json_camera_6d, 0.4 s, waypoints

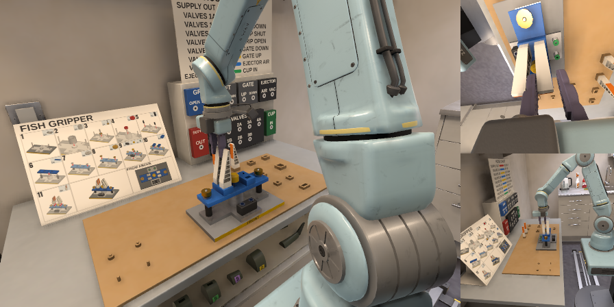R -24 -4 610, 7 93 35, -59 -24 77, 25. Base. Camera 410, -6 -93 -37
{"arm": {"position": [-0.024, -0.004, 0.610], "rotation": [-0.804, 0.262, -0.534, -0.590, -0.243, 0.770], "gripper": 0.025}, "base": [0.000, 0.000, 0.000]}

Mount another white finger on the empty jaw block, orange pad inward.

{"arm": {"position": [-0.025, -0.030, 0.600], "rotation": [-0.804, 0.262, -0.533, -0.590, -0.245, 0.769], "gripper": 0.025}, "base": [0.000, 0.000, 0.000]}
